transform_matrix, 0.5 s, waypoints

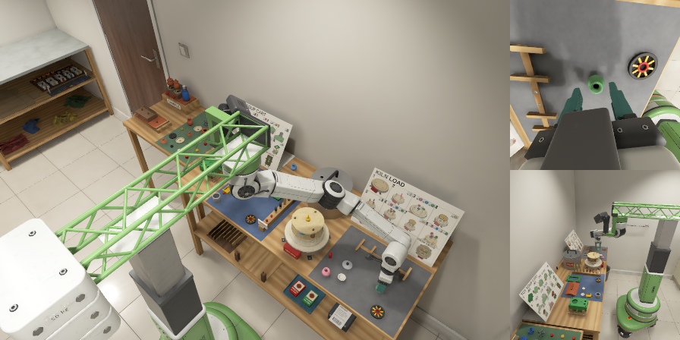R 573 -544 860, 0 0 -100, -96 -27 0, 52. Base. Camera -303 -682 2305, 51 49 -71, 67 -74 -4
matrix: 0.269 -0.963 0.000 0.573 -0.963 -0.269 0.002 -0.544 -0.002 -0.001 -1.000 0.860; gripper: 0.052
base: 0.000 0.000 0.000

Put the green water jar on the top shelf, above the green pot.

matrix: 0.260 -0.966 0.000 0.571 -0.966 -0.260 0.002 -0.545 -0.002 0.000 -1.000 0.819
